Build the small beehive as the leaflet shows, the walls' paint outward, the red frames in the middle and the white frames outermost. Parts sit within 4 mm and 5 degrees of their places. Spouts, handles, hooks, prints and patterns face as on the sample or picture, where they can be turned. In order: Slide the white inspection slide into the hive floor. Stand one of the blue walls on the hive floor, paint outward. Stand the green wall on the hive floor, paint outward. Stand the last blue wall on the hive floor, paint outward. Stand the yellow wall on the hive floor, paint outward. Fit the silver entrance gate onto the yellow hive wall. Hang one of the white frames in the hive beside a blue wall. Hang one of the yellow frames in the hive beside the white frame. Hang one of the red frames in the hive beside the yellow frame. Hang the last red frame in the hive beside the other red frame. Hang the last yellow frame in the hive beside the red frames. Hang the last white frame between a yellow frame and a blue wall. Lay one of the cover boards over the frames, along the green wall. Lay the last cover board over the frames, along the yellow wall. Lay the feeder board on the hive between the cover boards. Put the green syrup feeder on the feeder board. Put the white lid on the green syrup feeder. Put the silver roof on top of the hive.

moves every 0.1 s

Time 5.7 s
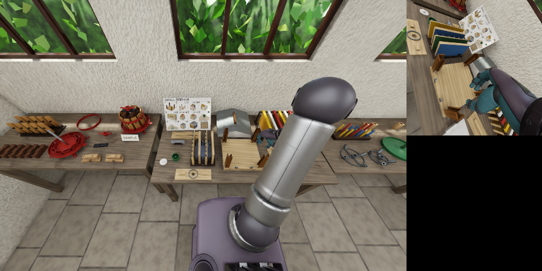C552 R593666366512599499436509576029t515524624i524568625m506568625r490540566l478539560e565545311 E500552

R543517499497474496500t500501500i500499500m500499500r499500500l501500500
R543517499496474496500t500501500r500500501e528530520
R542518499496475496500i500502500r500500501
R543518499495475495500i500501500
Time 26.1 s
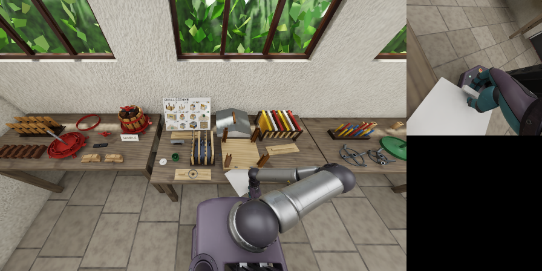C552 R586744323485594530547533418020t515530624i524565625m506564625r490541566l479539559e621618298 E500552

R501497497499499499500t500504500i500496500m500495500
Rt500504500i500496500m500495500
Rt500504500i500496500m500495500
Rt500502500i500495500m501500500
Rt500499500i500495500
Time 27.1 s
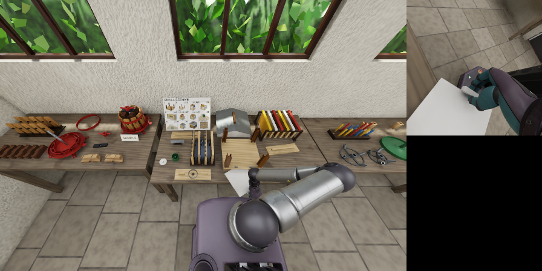C552 R586744323486595529548532418010t515535624i524559625m506559625r490541563l479539557e621617298 E500552

R501496498t503523491r500500497
R501494496499503500500l500500498
R500492494499504501500r500500497l500500498
R499492492498507501500
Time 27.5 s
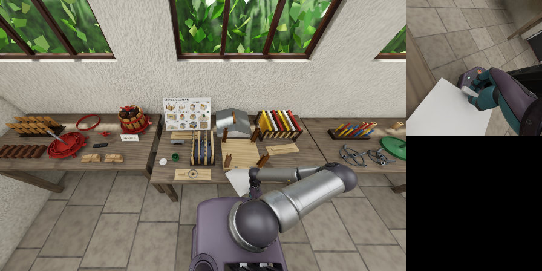C552 R586743322487595528546531417010t515534624i523559625m505559625r490541560l479540554e621616298 E500552

R497493491498510501500r500501497l500501498
R496494490499512500500
R495495490499513500500
R494496491500513500500r499501498l500501499e503503491
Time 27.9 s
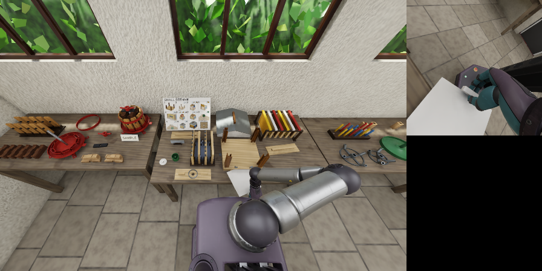C552 R586741319489595528536530412010t515534624i523559625m505559625r490541557l478541552e622615296 E500552

R494497491500513500500e504504489
R493498491500512500500
R494498490500512500500
R493498491500512501500
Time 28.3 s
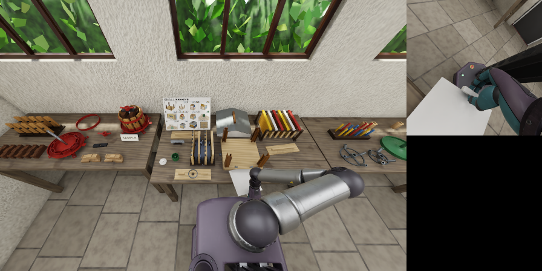C552 R584740317493596528524529407010t515534624i523559625m505559625r490542556l478542551e623616293 E500552

R494498491501512501500
R494499491501511500500t502523491r500501499
R495499492501510500500
R496499494
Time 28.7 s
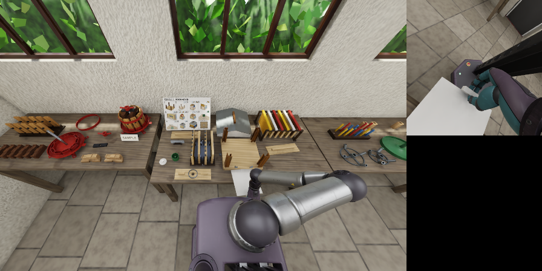C552 R582739314496596529512529405010t515534624i523559625m505559625r490543556l478542551e624616290 E500552

hold
hold
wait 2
R499499499501501500500
R499499498502501500500
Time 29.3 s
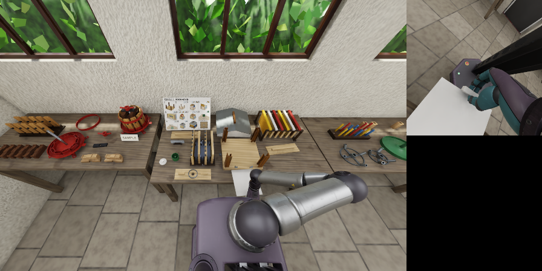C552 R582739313497596529509529405010t515534624i523559625m505559625r490543556l478542551e624617290 E500552

R498499497503501501500t501523491i499490497
R498499497503501501500
R497500500502502501500
R496500503
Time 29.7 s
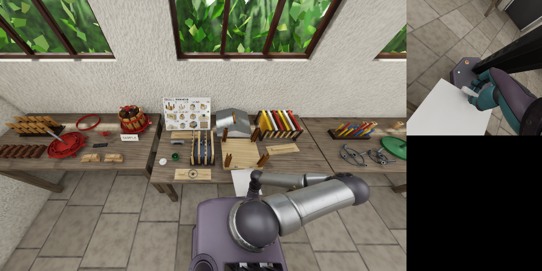C552 R581739313497595531508532405010t514534624i524559625m505559625r490543556l478542551e624616288 E500552

R496500506501502500500
R496499507501502500500
R496499507501502500500
R496499505
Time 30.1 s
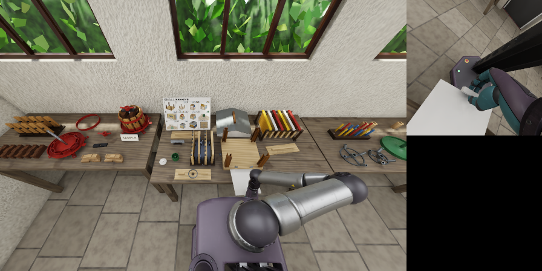C552 R580739315497595532505532405010t514534624i524559625m506560625r490543556l478542551e624617289 E500552

R497499503501501500500
hold
hold
R500499500
R502499497
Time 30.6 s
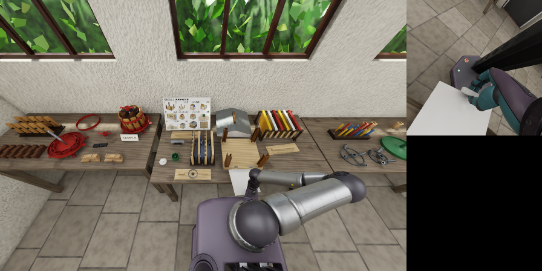C552 R580739316498595532505532405010t513534624i524558625m506560625r490543556l478542551e624617290 E500552

R505499494501499500500e502500491
R507499493t504523491m500487495
R508498494
R505498499500500500500
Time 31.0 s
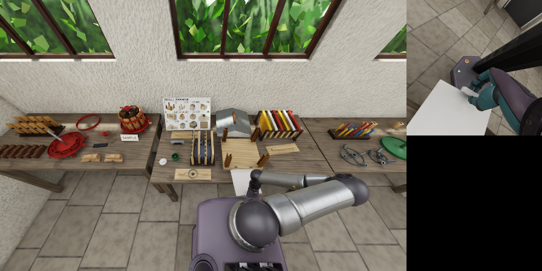C552 R582739314497595532506532406010t514534624i524558625m506559625r490543556l478542551e625617287 E500552

R501499505
R498499509500501500500
R496500511501502500500
R496499509
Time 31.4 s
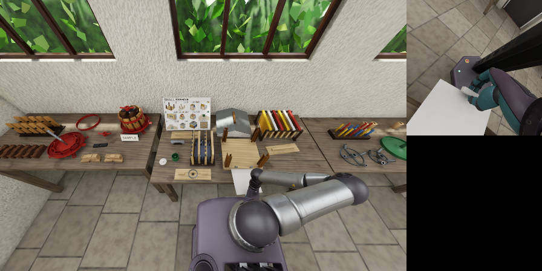C552 R582739316497595532505532405010t514534624i524558625m507559625r490543556l478542551e624617289 E500552

hold
hold
hold
hold
R496500505500501501500
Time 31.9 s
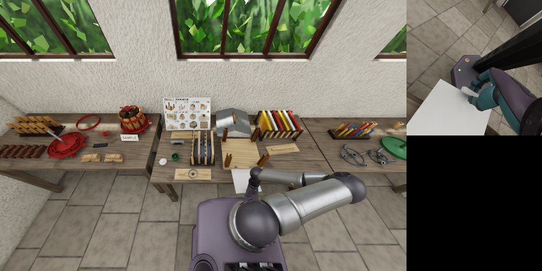C552 R581739318498595532504532405010t514534624i524558625m507559625r490543556l478542551e624618289 E500552

R493500511499502501500
R491500521
R491500528499502501500
R494501535500501501500t503524490
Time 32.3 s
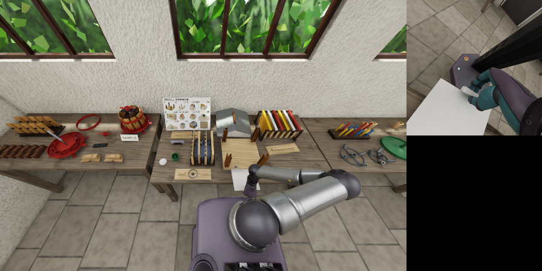C552 R579740323498595531502531405010t515534624i524558625m507559625r490543556l478542551e623619293 E500552

R496501539e491511520
R498501542e490510521
R498501544e490511520
R498501544
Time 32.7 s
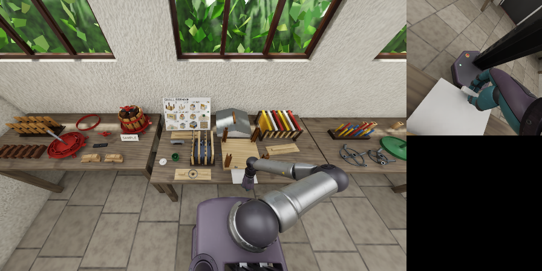C552 R578741335497595530501530405010t515534624i524559625m507559625r490543556l478542551e620623300 E500552

R498501543
R498500540
R499500536
R499499525
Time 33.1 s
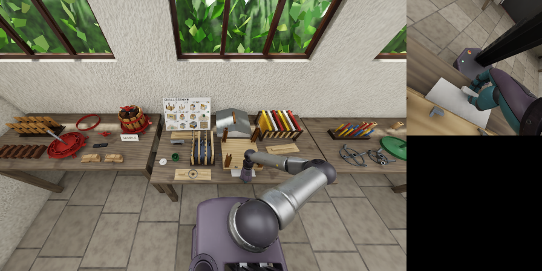C552 R578741348497595530501530405010t515534624i524559625m507559625r490543556l478542551e616626307 E500552

hold
hold
hold
hold
R500500500500501500500t502518493i498492497m499492496
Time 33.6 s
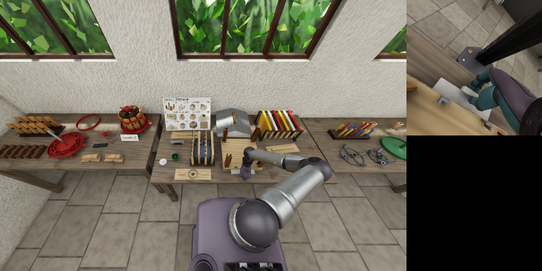C552 R578741352497595530501530405010t515534624i524559625m507559625r490543556l478542551e614626309 E500552

R500500499501501500500t501506498i499497499m500497499
R500499499503501500500t500499500i500501500m500501500
R500498497507500500500t500497500i501503500m500504500
R500498496509500499500t500496500i500505500m500506500
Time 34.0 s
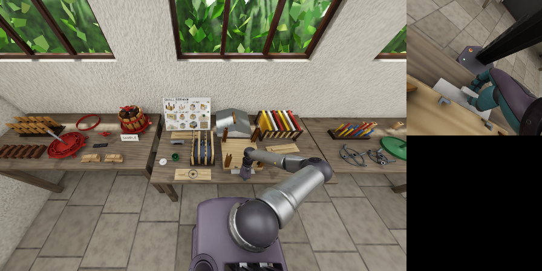C552 R578741352497594533500533405014t515531625i524560625m507561625r490543556l478542551e615626308 E500552

R499497496510500499500t500493500i500508500m500508500r500498504l501498502
R499498496510500499500t500495500i500506500m500505500r500499504l500499503
R500498496511500499500t500497500r500498507l501498506
R500498496511500499500
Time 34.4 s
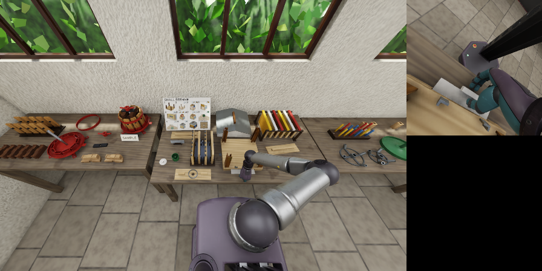C552 R578741351498590543501543410027t515526624i524567625m507567625r490541560l478540554e617624304 E500552

R499498496511501500500t500501500r500500504l500500503
R499498496511501500500r500500502l500500502
R499498496510501500500r500500502l500500502
R500498496510500499500r500500502
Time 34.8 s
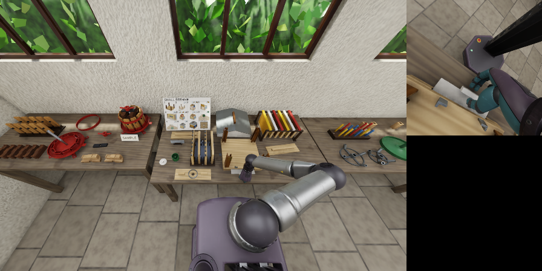C552 R578740351499585553500553415026t515526624i524568625m506567625r490541564l478539558e620622300 E500552

R499497497510500499500r500500502
R499498496511500499500e507502483
R499498496511500500500
R499498496511500500500
